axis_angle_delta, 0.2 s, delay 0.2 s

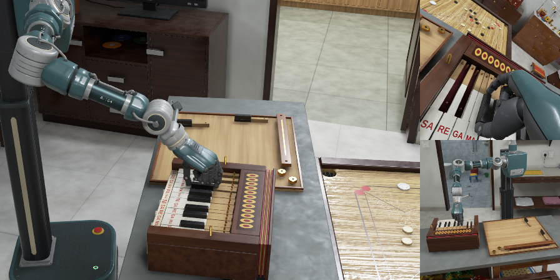R 466 -594 122, 4 7 -100, 94 -34 1, 37, tips 16 11 125, 22 82 125, 6 43 74, -10 40 66, -21 39 60. Base. Camera 310 -1855 960, 12 86 -49, 99 -12 2

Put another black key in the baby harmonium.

position: 0.0 0.5 2.9; gripper: 4.5; thumb: 0.0 -0.7 -0.1; index: -0.2 0.8 0.0; middle: 0.0 0.0 -0.1; ring: 0.0 0.0 0.0; little: 0.0 0.0 0.0
base: 0.0 0.0 0.0
